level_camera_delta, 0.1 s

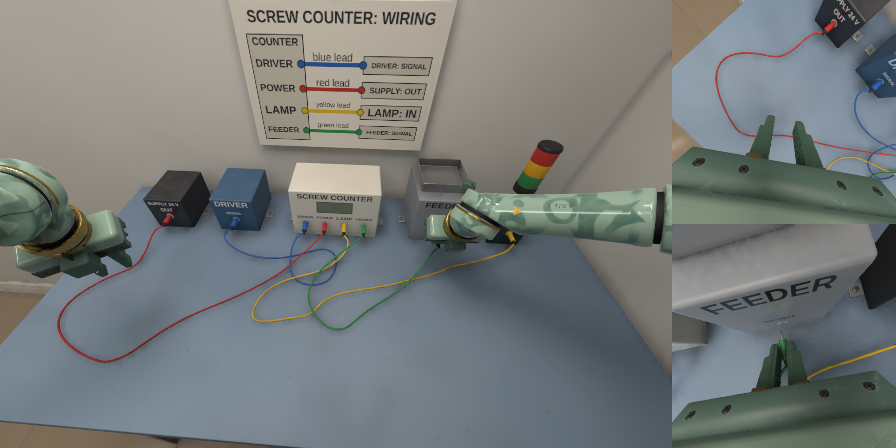R 248 503 436, 3 87 49, 100 0 -6, 10. L -384 389 279, -18 94 29, 86 0 51, 27. Base. Head 4 46. Camera 558, 0 72 69, 100 0 0

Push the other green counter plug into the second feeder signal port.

R503500503500500500490 L500500500 B500500500
